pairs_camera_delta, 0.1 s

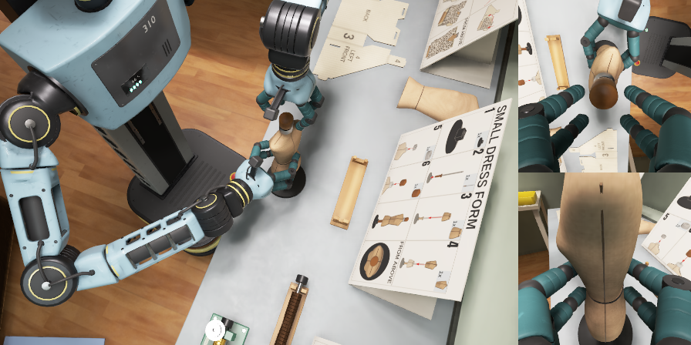R 57 -37 893, 67 -54 51, 73 61 -30, 36, tips 18 -28 131, 19 25 131, -19 28 131, -19 -28 131. L 58 -116 761, 6 39 92, -91 -37 21, 40, tips 18 28 131, 19 -29 131, -19 -26 131, -19 26 131. Base. Camera 961, -6 -39 -92

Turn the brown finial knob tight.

R: position x=+0 y=+0 z=+0 grip=-15 thumb thumb_x=+0 thumb_y=+11 thumb_z=-3 index index_x=+0 index_y=-17 index_z=-6 middle middle_x=+0 middle_y=-16 middle_z=-4 ring ring_x=+0 ring_y=+16 ring_z=-5 | L: position x=-10 y=-1 z=+2 rotation rx=-1.8 ry=-13.2 rz=-31.2 grip=-1 index index_x=+0 index_y=+1 index_z=+0 middle middle_x=+0 middle_y=-1 middle_z=+0 ring ring_x=+0 ring_y=+1 ring_z=+0 | base forward=+0 left=+0 turn_left=+0.0
